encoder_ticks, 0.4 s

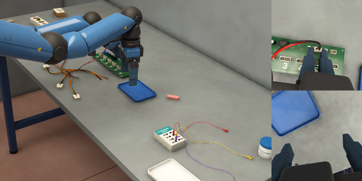R joints -15 56 45 0 -101 26, 699 -54 113, 0 0 -100, -20 -98 0, 94. L joints -4 39 61 -8 -64 12, 788 189 69, 60 8 -80, 12 -99 -1, 12. Torso joints 664. Camera 42 -1247 859, 43 74 -51, 88 -48 4
1882,2683,2558,2049,902,2346,94,1998,2489,2745,1957,1325,2190,12,664

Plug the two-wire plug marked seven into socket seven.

1881,2682,2561,2050,900,2346,94,2001,2504,2686,1958,1369,2197,0,664
